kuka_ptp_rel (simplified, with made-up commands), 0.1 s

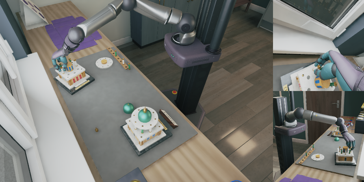R joints 25 73 66 60 -97 54 63, 792 6 127, 6 2 -100, 94 -33 5, 7, tips 15 36 125, 24 58 125, 6 58 125, -10 41 59, -21 40 54. Torso joints 657. Base. Camera 603 901 798, -18 -66 -73, -96 27 -1

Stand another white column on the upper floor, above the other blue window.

PTP_REL {A1 -0.03, A2 -0.27, A3 0.16, A4 -0.12, A5 0.30, A6 0.25, A7 -0.29}
GRIP(26.0)
SET_thumb({thumb_x 0.0, thumb_y -3.2, thumb_z -0.1})
SET_index({index_x -0.1, index_y 2.3, index_z -0.1})
SET_middle({middle_x 0.0, middle_y 2.7, middle_z -0.1})
SET_ring({ring_x 0.0, ring_y -0.5, ring_z 2.6})
SET_little({little_x -0.2, little_y 0.0, little_z 1.0})
